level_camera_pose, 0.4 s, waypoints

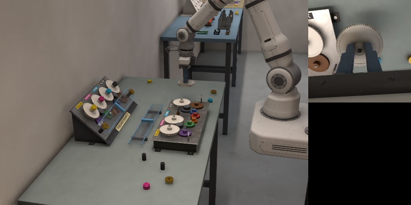R 130 691 1812, 0 100 1, 25 -1 97, 18. Base. Camera 823, -1 41 91, 100 3 0
R533673703500600501525499597018 B500500500

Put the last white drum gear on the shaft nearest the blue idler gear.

R524673667500600500526500597000
